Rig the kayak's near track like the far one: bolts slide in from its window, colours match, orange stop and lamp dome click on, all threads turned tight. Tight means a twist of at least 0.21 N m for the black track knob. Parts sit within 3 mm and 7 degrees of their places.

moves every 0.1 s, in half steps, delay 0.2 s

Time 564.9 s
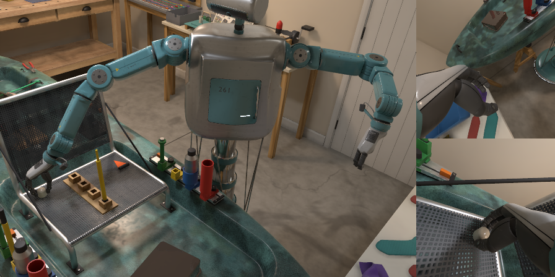C534 R356764534504600496404502471026t516525625i524566626m506566626e410666585 L655707533519595524559469575040t515481624i524426625m506426626e674648608

Rt500511497i499496498m500496497
Rt500513497i499495499m500494498
R500498500i499495499m500494498
R498486501t501512497
R498470501
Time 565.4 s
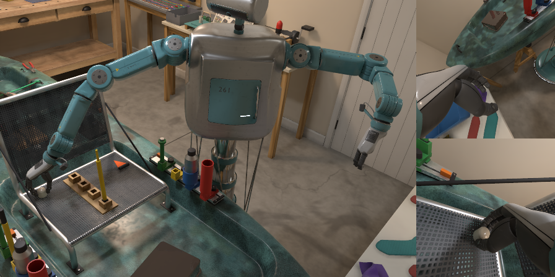C534 R356764534504600496404502471024t515526624i524566626m506566626e410666585 L655707533519595524559469575040t515481624i524426625m506426626e674648608

R500456503499496498500
R506446505499490498500
R527436510499480498500
R551432518498474497500
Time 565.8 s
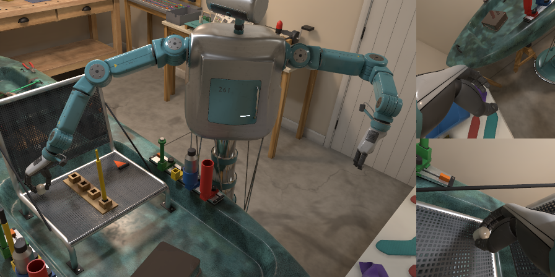C534 R356757534504600495405503469024t515527624i524566626m506566626e406658591 L655707533519595524559469575040t515481624i524426625m506426626e674648608

R572436523498472497500
R585444524498470497500
R593452521499472496500
R598456517499474496500
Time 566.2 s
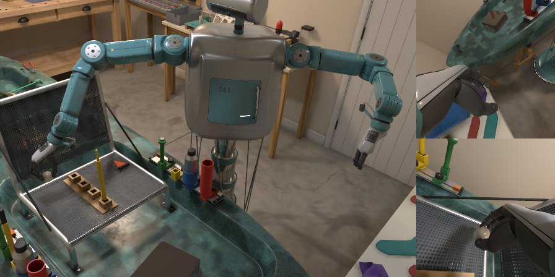C534 R366745538506600495411503454024t515527624i524566626m506566626e403648603 L655707533519595524559469575040t515481624i524426625m506426626e674648608

R600460513499476496500e502474552
R597460510499476496500
R599462506499476496500
R599460502500476497500
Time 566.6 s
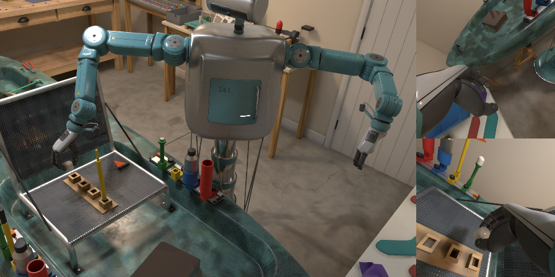C534 R389733541509599496423504436024t515527624i524566626m506566626e403639618 L655707533519595524559469575040t515481624i524426625m506426626e674648608

R599460499500476497500
R597460495499476496500
R596458491499476496500
R596456487500478497500
